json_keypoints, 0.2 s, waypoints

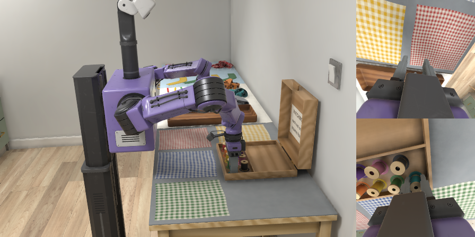R 428 -90 34, 0 0 -100, 0 -100 0, 27. L 348 339 139, 0 0 -100, -100 1 0, 42. Base. Camera 230 -1493 762, -1 94 -34, 100 -1 -5
{"right": {"points": [427.6, -90.2, 154.5, 428.2, -66.8, 34.5, 428.1, -113.5, 34.5]}, "left": {"points": [347.3, 339.0, 259.5, 316.8, 339.5, 139.3, 378.8, 339.0, 139.6]}, "base": [0.0, 0.0, 0.000]}

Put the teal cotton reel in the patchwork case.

{"right": {"points": [427.1, -89.9, 148.4, 428.2, -69.1, 28.4, 428.2, -110.9, 28.4]}, "left": {"points": [347.7, 338.8, 259.4, 317.2, 339.2, 139.3, 379.2, 338.7, 139.5]}, "base": [-0.2, 0.0, -0.001]}
